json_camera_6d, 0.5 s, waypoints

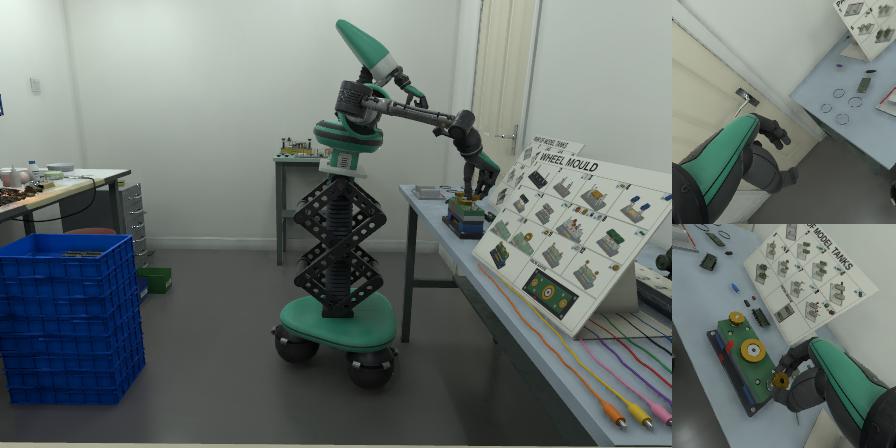R 391 -82 1255, -6 95 30, 86 -11 50, 20, tips 15 28 125, 23 62 126, 6 64 125, -10 43 56, -22 42 51. L 383 -528 2129, 0 96 26, -97 -7 24, 36, tips 15 -21 124, 24 -72 125, 6 -73 126, -10 -40 66, -21 -39 60. Base. Camera 1164, 2 -97 -26
{"right": {"position": [0.391, -0.082, 1.255], "rotation": [-0.510, -0.289, 0.810, 0.858, -0.109, 0.501], "gripper": 0.020, "thumb": [0.015, 0.028, 0.125], "index": [0.023, 0.062, 0.126], "middle": [0.006, 0.064, 0.125], "ring": [-0.010, 0.043, 0.056], "little": [-0.022, 0.042, 0.051]}, "left": {"position": [0.383, -0.528, 2.129], "rotation": [-0.250, 0.254, -0.934, -0.968, -0.070, 0.241], "gripper": 0.036, "thumb": [0.015, -0.021, 0.124], "index": [0.024, -0.072, 0.125], "middle": [0.006, -0.073, 0.126], "ring": [-0.010, -0.040, 0.066], "little": [-0.021, -0.039, 0.060]}, "base": [0.000, 0.000, 0.000]}

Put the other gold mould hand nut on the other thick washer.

{"right": {"position": [0.391, -0.076, 1.257], "rotation": [-0.510, -0.289, 0.810, 0.858, -0.109, 0.501], "gripper": 0.005, "thumb": [0.016, 0.040, 0.122], "index": [0.022, 0.055, 0.124], "middle": [0.006, 0.060, 0.123], "ring": [-0.011, 0.042, 0.056], "little": [-0.021, 0.041, 0.052]}, "left": {"position": [0.383, -0.529, 2.130], "rotation": [-0.250, 0.254, -0.934, -0.968, -0.070, 0.241], "gripper": 0.036, "thumb": [0.015, -0.021, 0.124], "index": [0.024, -0.072, 0.125], "middle": [0.006, -0.072, 0.125], "ring": [-0.010, -0.040, 0.065], "little": [-0.021, -0.039, 0.060]}, "base": [0.000, 0.000, 0.000]}
